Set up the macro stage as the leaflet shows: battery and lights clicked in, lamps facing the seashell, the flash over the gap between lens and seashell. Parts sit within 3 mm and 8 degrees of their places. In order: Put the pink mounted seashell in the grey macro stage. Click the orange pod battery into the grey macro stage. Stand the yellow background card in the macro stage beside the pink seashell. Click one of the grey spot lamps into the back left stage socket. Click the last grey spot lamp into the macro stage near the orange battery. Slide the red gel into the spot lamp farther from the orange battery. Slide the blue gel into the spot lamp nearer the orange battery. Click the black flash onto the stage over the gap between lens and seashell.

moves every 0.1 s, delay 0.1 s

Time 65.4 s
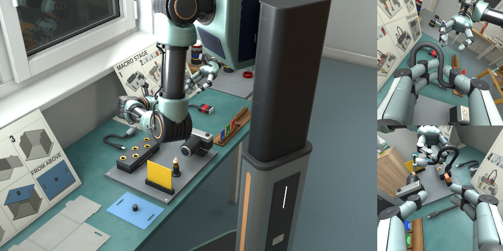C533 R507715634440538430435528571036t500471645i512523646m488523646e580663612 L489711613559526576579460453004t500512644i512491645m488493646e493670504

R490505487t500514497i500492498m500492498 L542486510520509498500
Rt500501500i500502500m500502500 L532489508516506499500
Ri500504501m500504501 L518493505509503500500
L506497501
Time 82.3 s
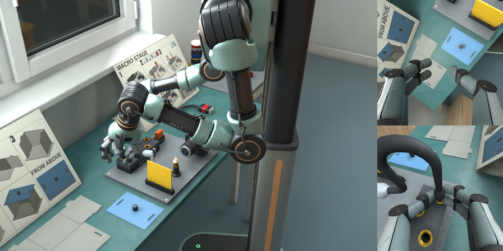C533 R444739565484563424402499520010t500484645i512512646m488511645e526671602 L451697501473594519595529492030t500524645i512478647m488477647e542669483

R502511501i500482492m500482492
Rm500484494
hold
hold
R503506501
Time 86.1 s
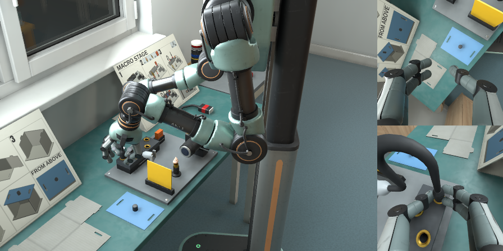C533 R443739565486564425402500518010t500483645i512511645m488510643e523670602 L452697501473594519595529492030t500524645i512478647m488477647e542669483

R502499501
R502498501
hold
R502498500
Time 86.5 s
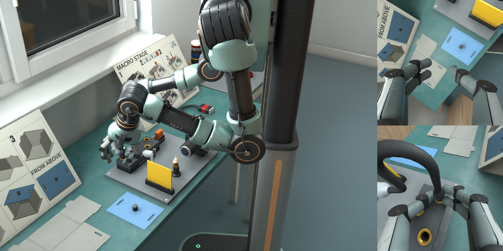C533 R444739565487565425402502518011t500484645i512511645m488511645e524671602 L451697501473594519595529492030t500524645i512478647m488477647e541669483

hold
Rm500482493
R500498500
R501492500
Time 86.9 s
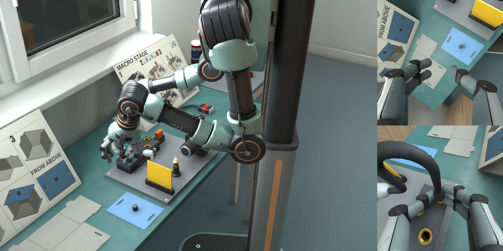C533 R444739565487565425402502518010t500484645i512512646m488511645e524670602 L451697501473594519595529492030t500524645i512478647m488477647e541669483

R501486500500499500500
R501485499501498499500
R500487499502498498500
R500491500m500482491
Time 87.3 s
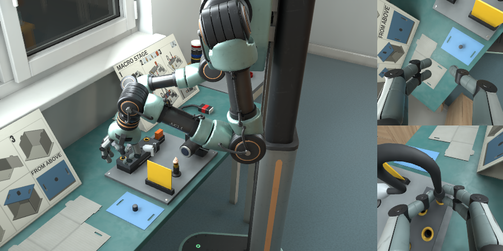C533 R444734565489566426401502516010t500484645i512512646m488511645e525671602 L451697501473594519595529492030t500524645i512478647m488477647e542669483

R500496500
R501499500500500500500
hold
R501500500
R501503499502501501500
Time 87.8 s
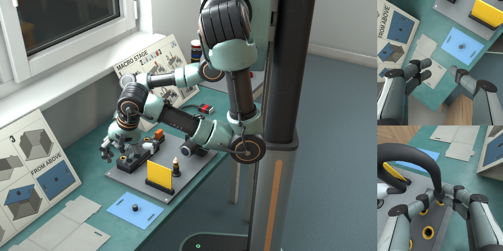C533 R444732565490567427401503516010t500484645i512512646m488510645e525671601 L451697501473594519595529492030t500524645i512478647m488477647e542669483

R501507499504501502500
R501509500
R500509500
R500510501
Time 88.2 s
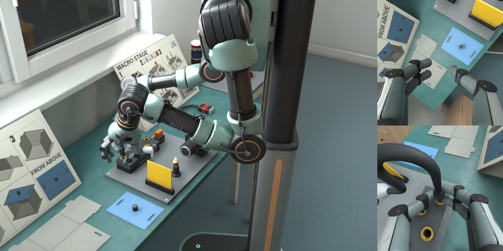C533 R444736565489569429401501517010t500484645i512512646m488510645e526671600 L451697501473594519595529492030t500524645i512478647m488477647e542669483

R501509501t500524488i500482492m500481490
R501505500
hold
hold
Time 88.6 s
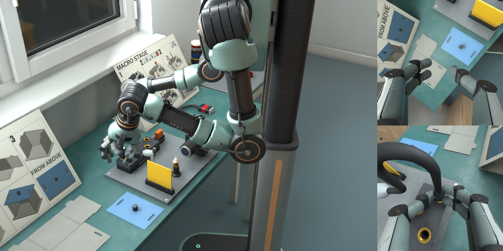C533 R443739565488569429401501517010t500484645i512512646m488510645e524670600 L451697501473594519595529492030t500524645i512478647m488477647e542669483

Rt500518492i500486494m500485493
Rt500506498i500495498m500495498
Rt500499500i500501500m500501500
Rt500498500i500502500m500502500
Rt500498499i500504500m500504500
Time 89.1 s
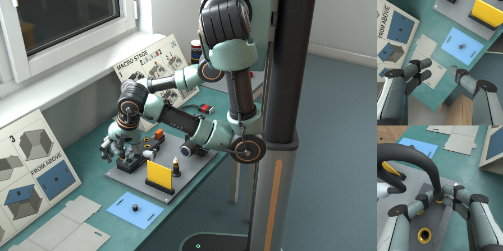C533 R443739565488570429401501517013t500482645i512512646m488511645e524670600 L451697501473594519595529492030t500524645i512478647m488477647e542669483

Rt500498499m500504500
Rt500498500i500503500
hold
Ri500503500m500503500
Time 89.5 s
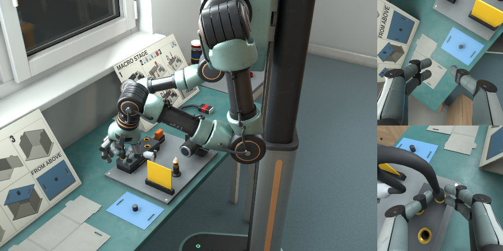C533 R444739565489570429401501517019t500479645i512516646m488515645e524670600 L451697501473594519595529492030t500524645i512478647m488477647e542669483

R501498500i500503500m500504501
R501496500i500503500m500504501
Ri500502501
Ri500502501m500502501
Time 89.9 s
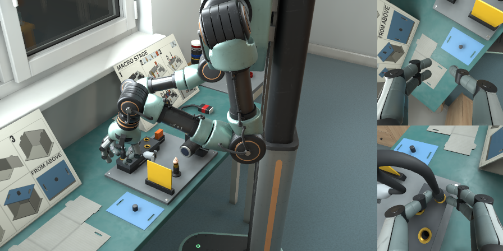C533 R443738565489570429401501517023t500479645i512519646m488518646e525670600 L451697501473594519595529492030t500524645i512478647m488477647e542669483

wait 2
Rt500504500i500495500m500495500
hold
Rt500504500i500495500m500495500
Rt500499500i500495500m500495500
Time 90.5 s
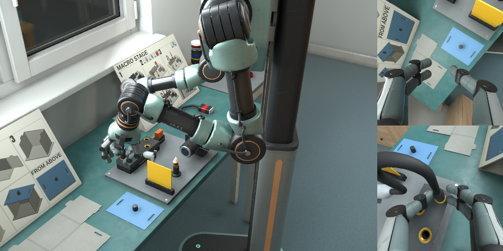C533 R444738565489570429401501517020t500481645i512517647m488517647e525670600 L451697501473594519595529492030t500524645i512478647m488477647e542669483

Ri500495500m500495500
Ri500495500m500495500
Ri500494500m500499500
Ri500494500
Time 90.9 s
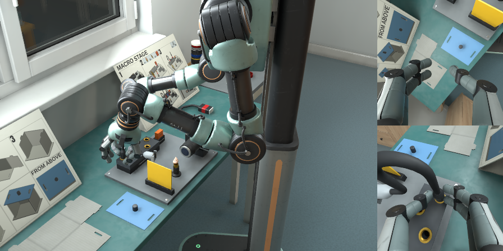C533 R443738565489570429401501517016t500479645i512512647m488513647e525670600 L451697501473594519595529492030t500524645i512478647m488477647e542669483

Ri500494500
Rt500510497i500493497m500491497
Rt500520492i500487493m500484493
Rt500527487i500481489m500479490
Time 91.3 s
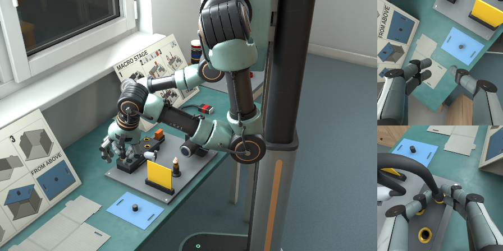C533 R443738565488570429401501517014t500479645i512509648m488512647e525670600 L451697501473594519595529492030t500524645i512478647m488477647e542669483

hold
R501499500500500498500t500519492i500485493m500485494
R500498500500500496500t500517493i500486493m500486494
R499498500500500495500
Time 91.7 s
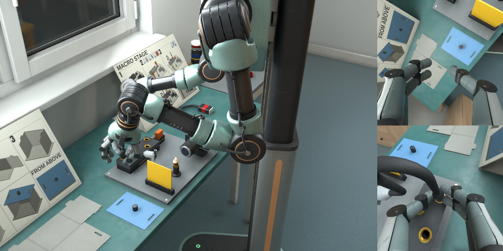C533 R444738565489570429401502517010t500482644i512508647m488510646e524670600 L451697501473594519595529492030t500524645i512478647m488477647e542669483

R499499500500500495500
R499499500500499496500
hold
hold
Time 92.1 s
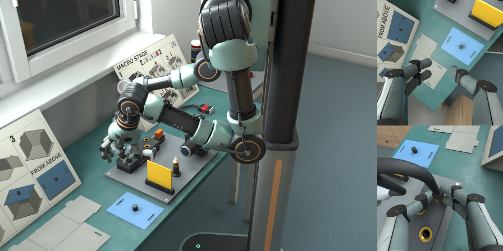C533 R443738565495570429402509516011t500482645i512508646m488511646e521670600 L451697501473594519595529492030t500524645i512478647m488477647e542669483

hold
R501500500502500501500
R501501499504500501500
R501504499
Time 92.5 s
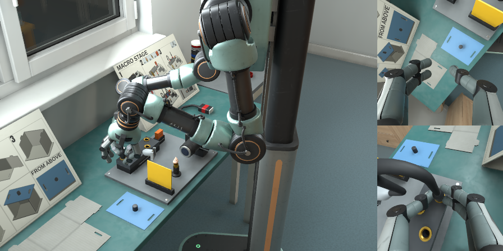C533 R443738565495571430402509516011t500482645i512508646m488511646e521670600 L451697501473594519595529492030t500524645i512478647m488477647e542669483

R501507500502499500500
Rt500520491i500484492m500484493
Rt500523490i500483492m500482493
Rt500525488i500481490m500480491
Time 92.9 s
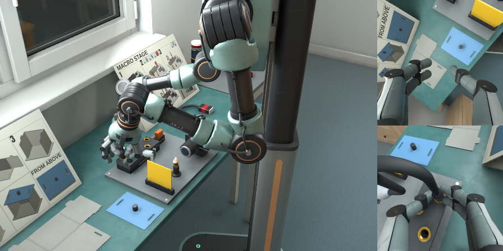C533 R443739565495573432401507515011t500481645i512508646m488510646e520670599 L452697501473594519595529492030t500524645i512478647m488477647e542669483

hold
hold
R502503500m500481491
R502500500
R501498500
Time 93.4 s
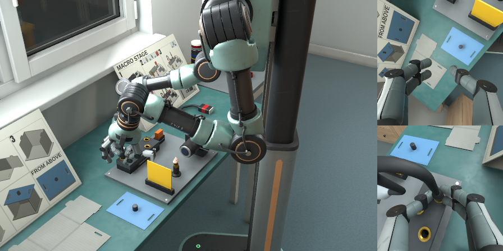C533 R443739565495574432401507515011t500482645i512508646m488510646e520670599 L451697501473594519595529492030t500524645i512478647m488477647e541669483

R501497500
hold
hold
R501498501499500500500
Rt500519492i500486493m500485493
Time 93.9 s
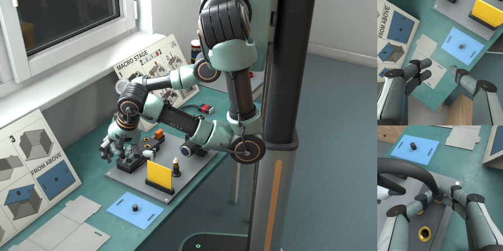C533 R443739565495574433401508515011t500482645i512508646m488510646e521670599 L451697501473594519595529492030t500524645i512478647m488477647e542669483

Rt500507498i500495498m500495498
Rt500499500i500501500m500501500
R501498500t500498500i500502500m500502500
R501498500t500497500i500503500m500503500
Rt500496500i500503500m500504500
Rt500490500i500515500m500514500
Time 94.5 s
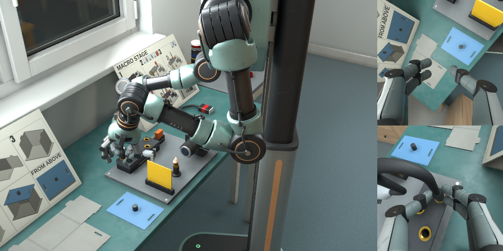C533 R443738565495573432401508515016t500479645i512511647m488513646e521670599 L451697501473594519595529492030t500524645i512478647m488477647e542669483

Rt500492500m500512500
Rt500497500
Rt500502500
R501498501
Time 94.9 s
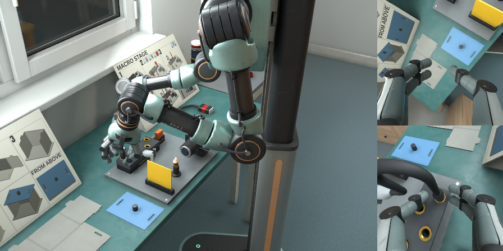C533 R443738565495573432402508515036t500471645i512524647m488524646e521670599 L451697501473594519595529492030t500524645i512478647m488477647e542669483

R501491507
R502483513
R502478515
R502478514500502499500
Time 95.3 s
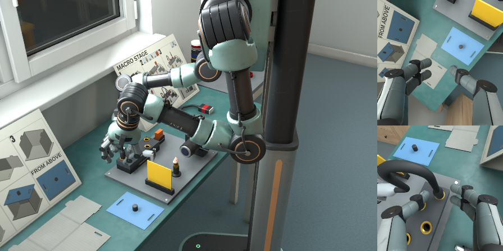C533 R443735567495573432402508515035t500473645i512526647m488525646e522670601 L451697501473594519595529492030t500524645i512478647m488477647e542669483

R499487515503509494500
R496497518506516490500
R494503519507521488500
R494506520507523486500
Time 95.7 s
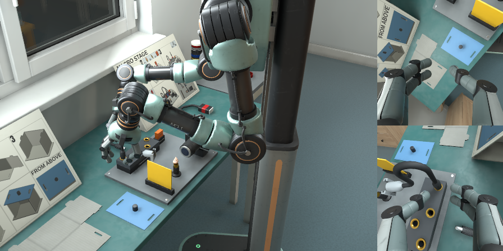C533 R442729575493577436405514528035t500473645i512526647m488525646e525670604 L451697501473594519595529492030t500524645i512478647m488477647e542669483

R493507520507524486500
R492507520508525487500
R493507519508525487500
R493507518508524488500
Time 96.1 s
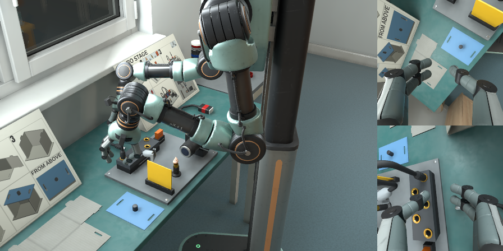C533 R439733584489585449426527562035t500474645i512526647m488525646e524670606 L451697501473594519595529492030t500524645i512478647m488477647e542669483

R493507519508525488500
R493507518508525488500
R493508519508525488500
R493507519508526488500
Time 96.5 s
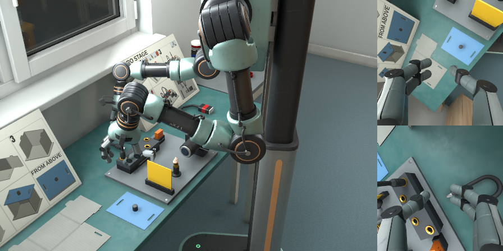C533 R436736592489592463459530586035t500474645i512526647m488525646e520670606 L451697501473594519595529492030t500524645i512478647m488477647e542669483

R494507519508526489500
R495507518509525490500
R495506518509525490500
R495505519509526490500
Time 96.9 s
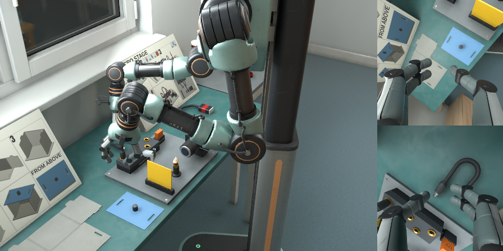C533 R433740601493597478500522597035t500474645i512526647m488525646e514668606 L451697501473594519595529492030t500524645i512478647m488477647e542669483

R496505520509526491500
R497506519508526491500
R498505517507523493500
R499503515507518495500
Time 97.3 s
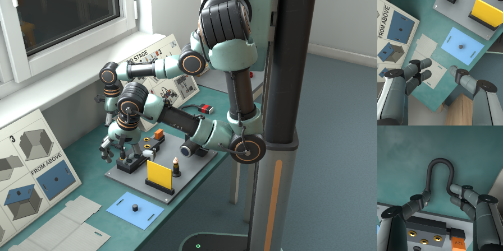C533 R431743610502600491540508591035t500474645i512526647m488525646e507666607 L451697501473594519595529492030t500524645i512478647m488477647e542669483

R501501508504510497500
R501499502
hold
hold
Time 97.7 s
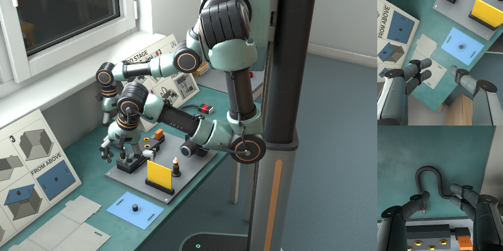C533 R431744614506600496555500583035t500474645i512526647m488525646e503664607 L451697501473594519595529492030t500524645i512478647m488477647e542669483

R501511500t500502500i500498500m500499500
R501522500t500508498i500493498m500494499
R501522500t500503499i500497499m500498499
R501517499t500509497i500492498m500492498
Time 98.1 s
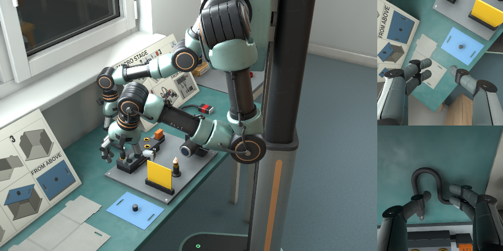C533 R431750614506600496555500583028t500477644i512522646m488523646e502664608 L451697501473594519595529492030t500524645i512478647m488477647e542669483

R501510499t500498502i500502501m500501501
Rt500497502i500502501
hold
Ri500504501
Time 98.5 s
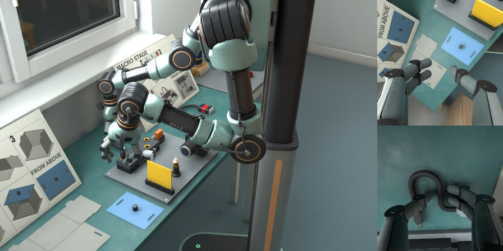C533 R431754614506600496555500583027t500477645i512520646m488522646e499662608 L451697501473594519595529492030t500524645i512478647m488477647e542669483

Rt500504500i500498501m500496500
Rt500505500i500497501m500495500
Rt500505500m500495500
Rt500505500i500495500m500495500
Rt500505500i500495500m500495500
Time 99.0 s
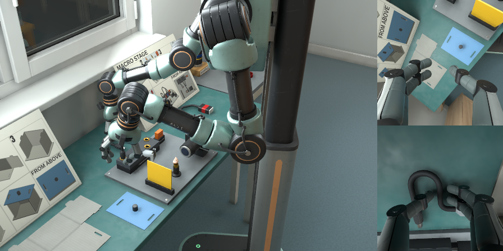C533 R431754614506600496555500583021t500481646i512520647m488519647e499663608 L451697501473594519595529492030t500524645i512478647m488477647e542669483

Rt500505500i500495500m500495500
Rt500505500i500495500m500495500
Rt500505500i500495500m500495500
Rt500505500i500495500m500495500
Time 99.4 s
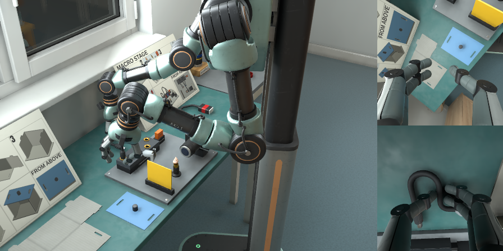C533 R431754614506600496555500583011t500486646i512516647m488513647e499663608 L451697501473594519595529492030t500524645i512478647m488477647e542669483

Rt500500499i500495500m500499500
Rt500499499i500495500
Rt500506498i500497499m500494498
Rt500517493i500491496m500487495
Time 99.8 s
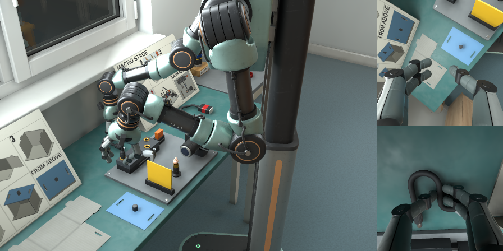C533 R431754614506600496555500583008t500487646i512511647m488513647e499663608 L451697501473594519595529492030t500524645i512478647m488477647e542669483

Rt500526487i500485492m500481491
Rt500527485i500481491m500478489
hold
Rt500524486
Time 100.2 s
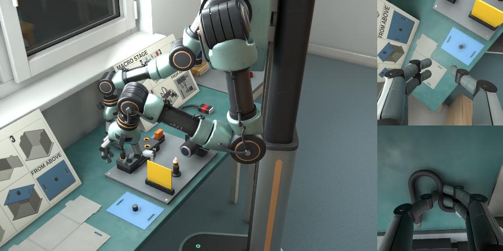C533 R431754614506600496555500583004t500491645i512511646m488511647e499663608 L451697501473594519595529492030t500524645i512478647m488477647e542669483

hold
R501498500
R501492500
R501485500
R501481500
R501483500
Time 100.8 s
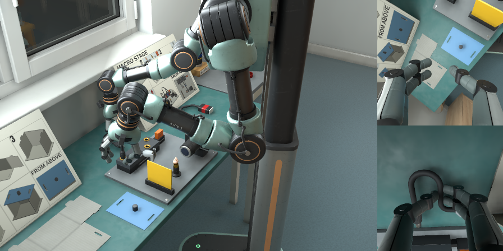C533 R431751614506600496555500583004t500491645i512511646m488511647e501663607 L451697501473594519595529492030t500524645i512478647m488477647e542669483

R500489500
hold
hold
hold
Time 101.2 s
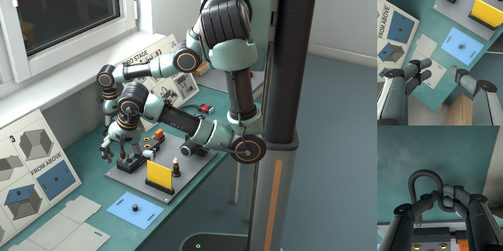C533 R431747614506600496555500583004t500491645i512511646m488511647e503664607 L451697501473594519595529492030t500524645i512478647m488477647e542669483

R501499500
R500496496499496503500 L500500502502496498500t500502500i500497500m500497500
R498491490497489507500 L499501507506488494500
R496486484496484511500 L498501511510482491500t500502500m500498500
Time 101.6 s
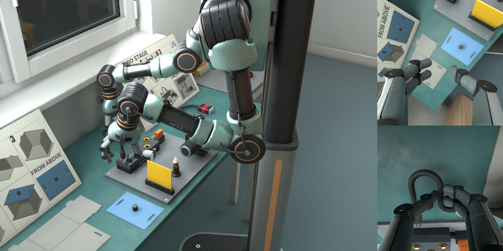C533 R431746613504600496553501585004t500491645i512511646m488511647e504665607 L451697501474595519596528494031t500524645i512477647m488477647e541669483

R496482482495482513500 L497500512512479488500
R498480481495481515500 L495500512512477487500
R499479481496481516500 L495500512511477486500
R500479482496482516500 L496499512511478486500
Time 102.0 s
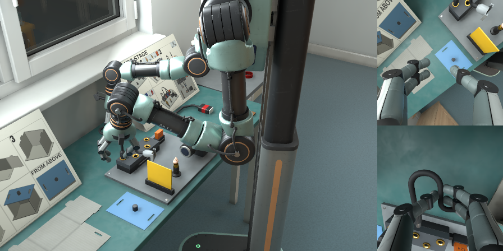C533 R428739606488599488528515595004t500491645i512511646m488511647e514668605 L449698507482594528596510527035t500526645i512475647m488475647e534671483

R501478482496482517500 L495498512511478485500
R502477482496482517500 L495498511510478484500
R502476481497482517500 L494498511510478484500
R503476481497482517500 L494498511510479483500
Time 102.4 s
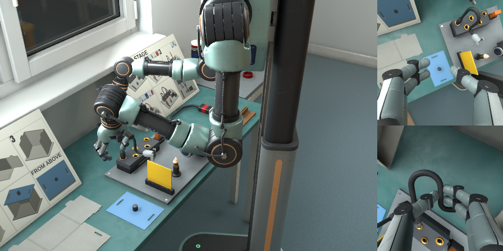C533 R428730597468592477496523597004t500491645i512511646m488511647e525671603 L447698512493592538580483557035t500526645i512475647m488475647e525671481

R503475480497481517500 L495497511510479482500
R504474480498481517500 L495496511509479482500
R504474481498482517500 L495496511508480482500
R504474481498483517500 L494495511508480481500
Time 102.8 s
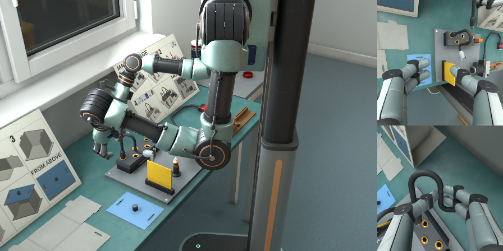C533 R428719588454581464464520591004t500491645i512511646m488511647e534671602 L445697517503587550551456574035t500526645i512475647m488475647e518671479

R504474481498483518500 L495495511507480480500
R504473480498483518500 L495494511507481479500
R505473481499483518500 L495494511507482479500
R505474480499483519500 L495494511506483478500
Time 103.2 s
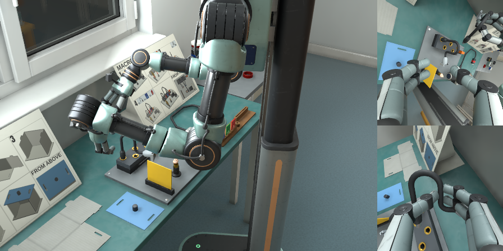C533 R430707579446567449437509578004t500491645i512511646m488511647e540671601 L442694523512578561511438577035t500526645i512475647m488475647e511670478

R506474479498484519500 L495493511505483477500
R506475478497484519500 L495493512505483477500
R507476478497484519500 L496494512505483477500
R507476477497484520500 L496494513505484477500
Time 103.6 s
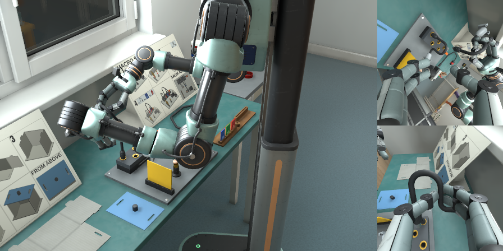C533 R431696570444550434421490560004t500491645i512511646m488511647e543671600 L440692528520567571470435570035t500526645i512475647m488475647e506669478

R507475475497484521500 L496495513504485476500
R506478477497486519500 L495496514504485475500
R506481481497489516500 L496496515504486476500
R505487487498492511500 L499500518503489481500
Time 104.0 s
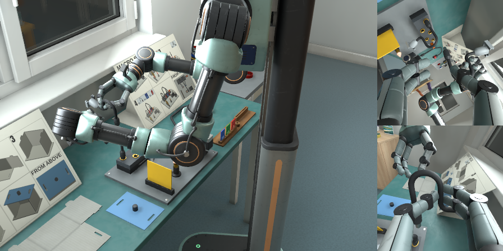C533 R434685559448531420416467542004t500491645i512511646m488511647e543671597 L438690534525554580433449555035t500526645i512475647m488475647e502668479

R503493494 L503505522501494489500
L505507519500497496500
L504504510500499499500
hold
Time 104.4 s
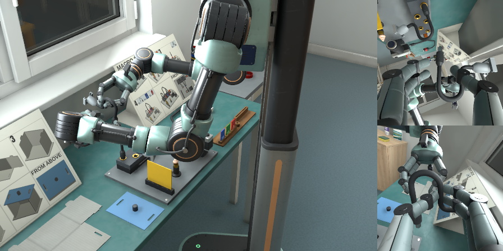C533 R435682556451525416416460537004t500491645i512511646m488511647e543671595 L438691542525547584419462545035t500526645i512475647m488475647e502668485

R501499499500500501500
hold
hold
L503503508
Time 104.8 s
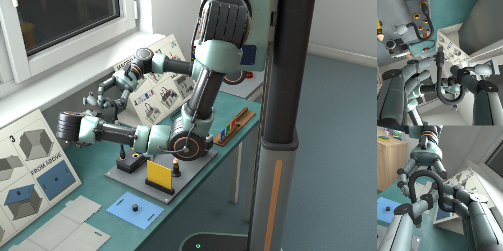C533 R435682556451524416417459537004t500491645i512511646m488511647e543670595 L438692543525547584419462545035t500526645i512475647m488475647e503668486

L505506516501500500500
L506507518
L506507515
Rt500523487i500480490m500478489 L505506513
